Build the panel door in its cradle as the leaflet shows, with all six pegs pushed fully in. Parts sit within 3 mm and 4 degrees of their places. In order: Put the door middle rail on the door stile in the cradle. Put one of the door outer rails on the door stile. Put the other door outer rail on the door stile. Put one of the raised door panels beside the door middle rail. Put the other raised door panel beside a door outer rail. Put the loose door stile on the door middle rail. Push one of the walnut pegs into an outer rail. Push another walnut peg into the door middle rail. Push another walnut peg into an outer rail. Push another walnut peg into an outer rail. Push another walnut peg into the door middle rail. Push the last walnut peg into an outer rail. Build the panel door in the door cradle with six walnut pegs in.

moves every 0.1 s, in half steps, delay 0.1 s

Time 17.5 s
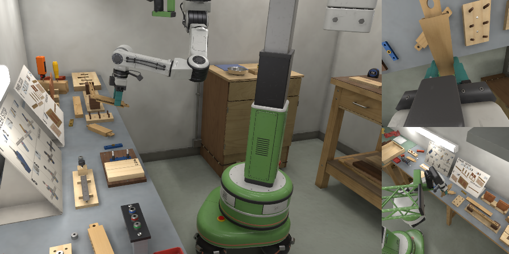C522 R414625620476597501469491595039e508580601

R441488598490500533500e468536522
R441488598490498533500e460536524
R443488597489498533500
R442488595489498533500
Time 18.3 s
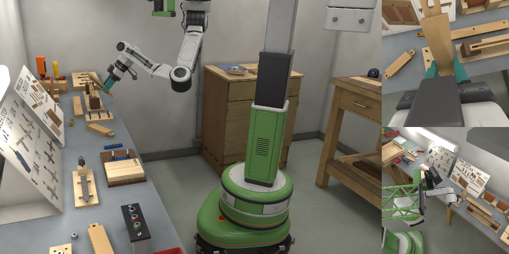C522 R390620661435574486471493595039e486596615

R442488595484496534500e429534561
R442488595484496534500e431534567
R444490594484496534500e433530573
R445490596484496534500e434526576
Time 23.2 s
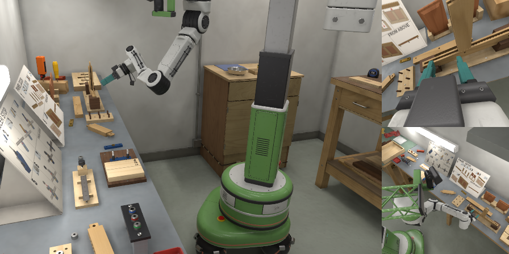C522 R380626700419553475481517597054e464606641

R523508424496512463500
R522508420495512462500
R522510420495514462500e517456439
R522510415496514463500e520452439
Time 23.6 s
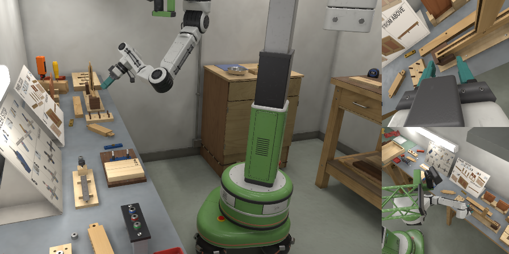C522 R385628684434572479496524597054e468599628

R521510413496514463500
R522510411496514463500
R522510411496516463500
R521508409496516463500
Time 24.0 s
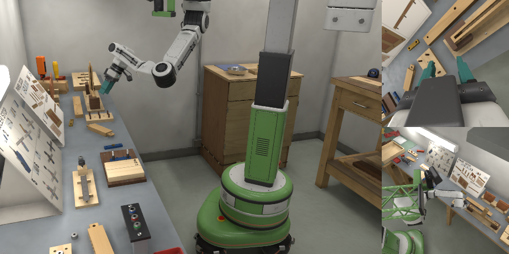C522 R389630666453586483513526596054e473590616

R523508408498514462500
R522510406498514462500
R521510404497516465500
R522508402497516465500
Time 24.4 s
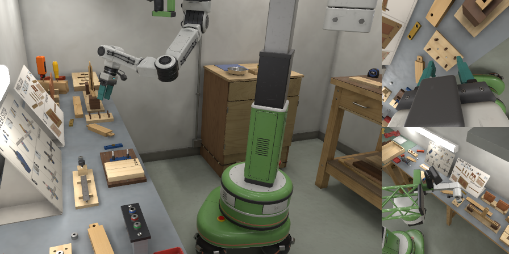C522 R394632643478596485532522592054e476579607

R522508402497516465500e497454477
R522508402496516463500
R521508400496516463500
R521508400497516465500
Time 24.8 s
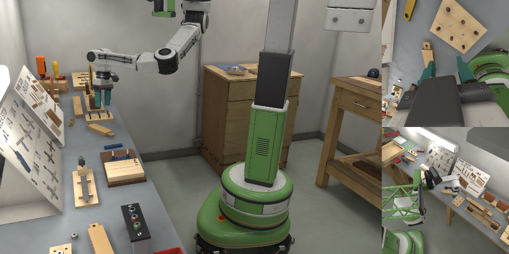C522 R398634625499599484546515587054e476572603

R521510400497516465500
R519516405496516468500
R517524418496514472500
R512530443498510480500
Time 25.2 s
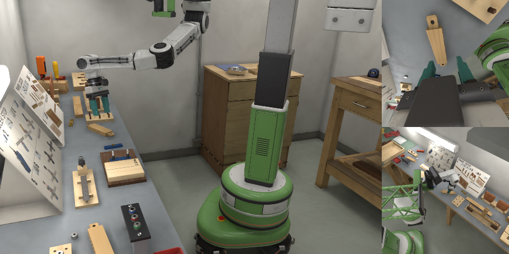C522 R402638602523595480559502581054e470566604

R507532471499504489500
R504522491498502496500
hold
hold
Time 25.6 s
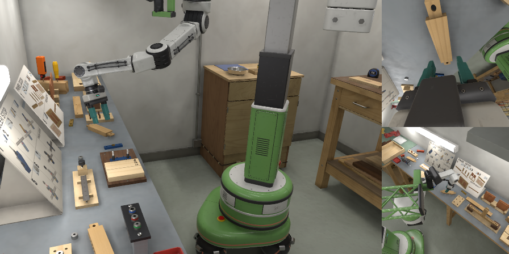C522 R403642599527594479561500579054e467567605

R500514500
R500530500
R500544500e491516512
R500548500e491516512
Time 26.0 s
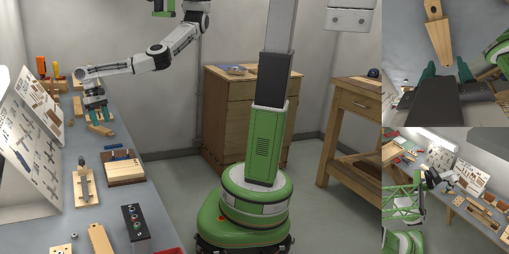C522 R403647599527594479561500579054e467568606

R500542500
R500530500
R500514500
R500504500
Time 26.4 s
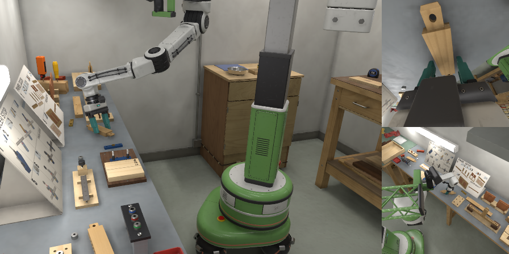C522 R403655598527594479561500579054e466572608

hold
R500498500500500500460
R500498500500500500460
R500498500500500500460
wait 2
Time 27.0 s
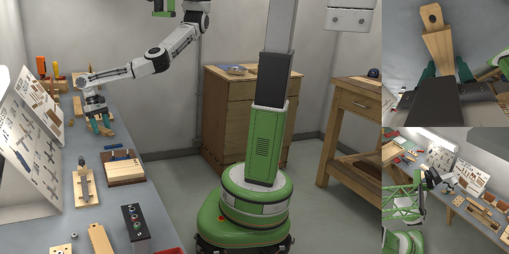C522 R403655598527594479561500579046e466572608

R500500500500500500460
R500500500500500500490
R500500500500500500490
R500500500500500500490
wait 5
R500480500
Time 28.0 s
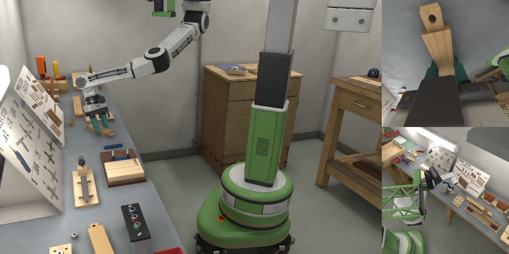C522 R403655598527594479561500579039e465572608

R499458503499498503500
R493442520501494511500
R486440542503490519500
R479448557504488528500
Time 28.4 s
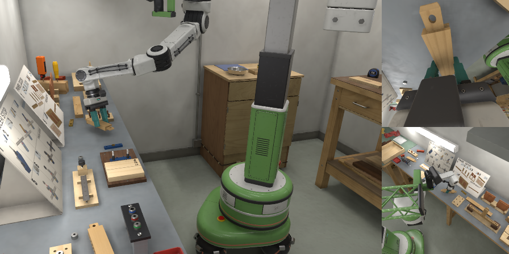C522 R402644603521596481558504581039e470569605

R476462565504486532500
R475474571505484534500e530512493
R474476569505484534500
R474476566505484534500
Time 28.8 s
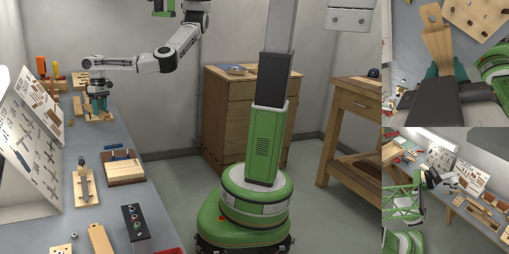C522 R396638617499599484546515587039e476571603

R474476566505484534500
R473476564506484536500
R475476563506484536500
R477476562505484534500
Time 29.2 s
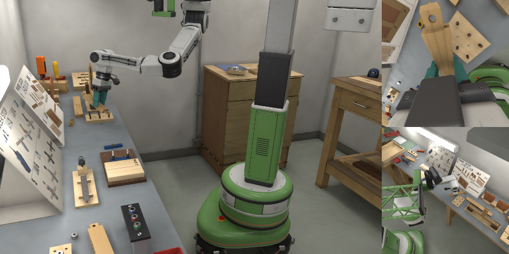C522 R392633629478597487533520592039e480575604

R476474561505484534500
R476476561505484534500
R475476559505484534500e507532517
R475476559506484536500e504534520
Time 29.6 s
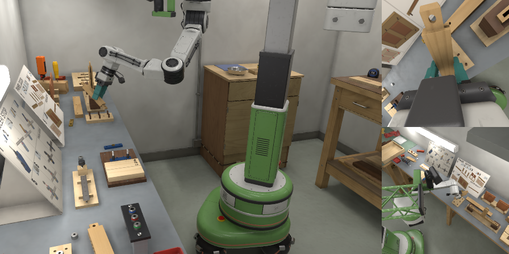C522 R386627644454588486514523596039e483584608

R477474558506484536500
R479474557505484534500
R478474555505484534500
R479476554505484534500
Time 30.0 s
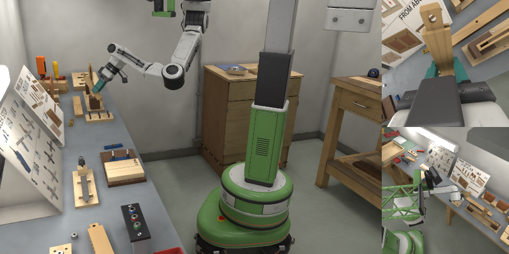C522 R381622655436575483497520598039e483593614

R479476554506484536500
R480476552506484536500
R480474552505484534500
R481476553505484534500
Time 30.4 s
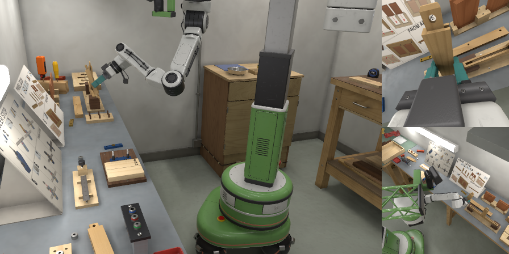C522 R378618665423560478483514598039e483601621

R482478551505484534500
R483482548505484534500e495538553
R485492540505486529500e497532549
R491506530502490521500
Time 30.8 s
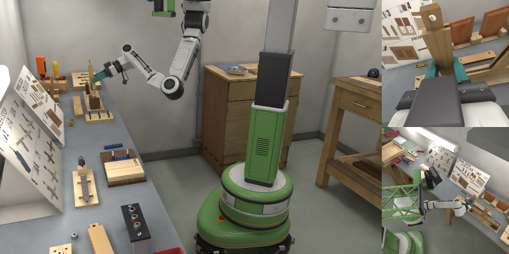C522 R373614677413539469468503595039e481611635

R494516519502494512500
R499512510501498506500
R499506503
hold
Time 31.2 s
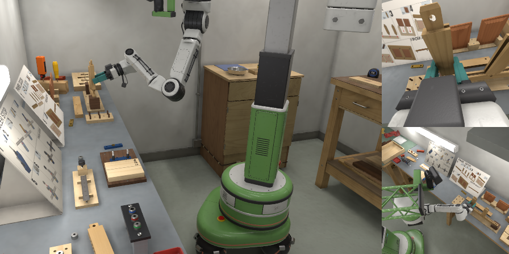C522 R373616679412534468465500594039e483614639

hold
hold
R502510499
R502524499
R502530499
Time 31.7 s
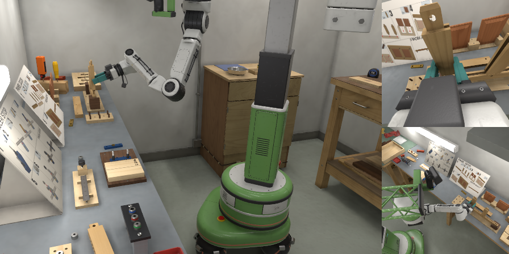C522 R373618679412534468466500594039e484614639

R503530501
R500530500
R500528500
R500514500
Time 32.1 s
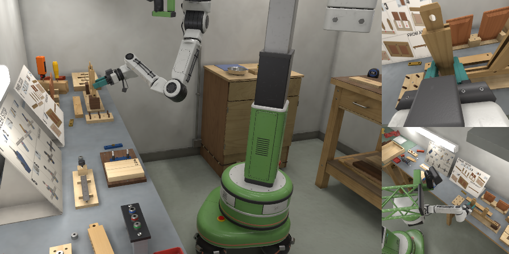C522 R373624679412534468465500594039e485615639

R500504500
hold
hold
R500502500500500500515
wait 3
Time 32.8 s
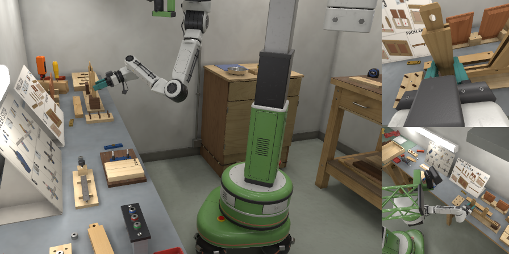C522 R373625679412534468466500594039e486615639

hold
hold
hold
hold
R518492508
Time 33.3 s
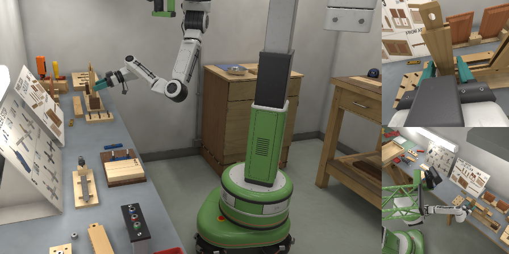C522 R373626679412534468466500594054e486615640

R538484516499502498500
R549480528494508494500
R549482535490512490500
R538486541487518484500
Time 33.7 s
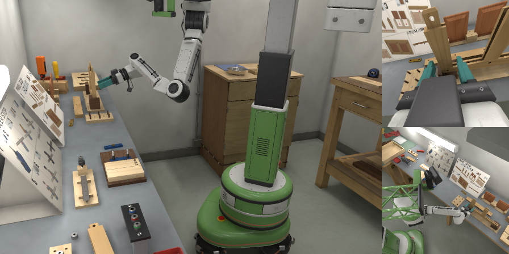C522 R381623683411536470469503595054e488615638

R522490540482522480500
R513494541479526477500
R510498540479526477500
R510498540481526478500
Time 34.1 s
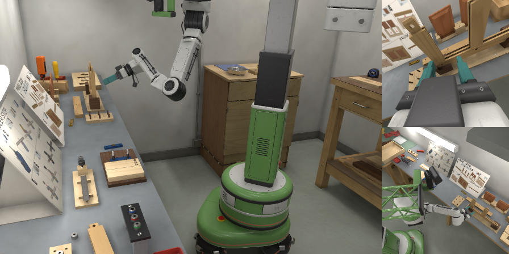C522 R386621692413545479487520597054e484612635

R510498540481526478500
R511496537481526478500
R511496537481526478500
R511498537481524478500
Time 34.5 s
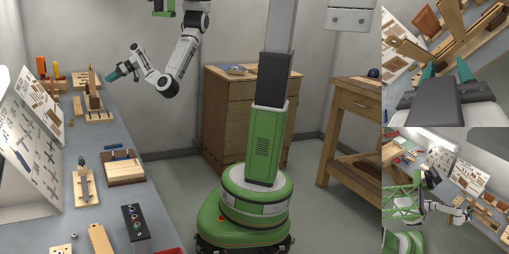C522 R388621701419558489512535593054e473607634

R511498537479524477500e444474505
R512496539480526476500e443470508
R511496537481526478500e445472512
R513498536481526478500
